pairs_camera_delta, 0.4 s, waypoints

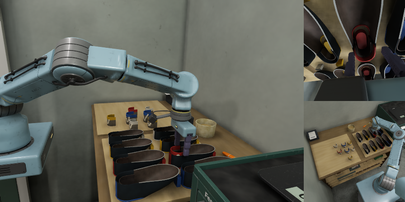R 88 142 708, -6 96 26, 29 27 -92, 60. Camera 416, 3 -96 -28

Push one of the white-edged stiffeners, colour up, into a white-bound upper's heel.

position x=-1 y=-6 z=+1
